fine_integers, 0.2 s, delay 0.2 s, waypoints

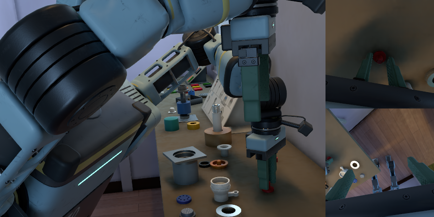R 495 -60 284, 0 0 -100, 0 -100 0, 110. L 471 243 25, -1 0 -100, -32 -95 0, 30. Base. Camera 564 -613 412, -36 91 -22, 93 34 -10
49491,-6038,28426,31414,7,20,11000,47147,24316,2474,-30995,5049,135,2974,0,0,0

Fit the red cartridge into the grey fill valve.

49475,-6048,28434,31416,7,21,11000,47168,24341,2387,-30971,5164,153,693,10,-18,-1
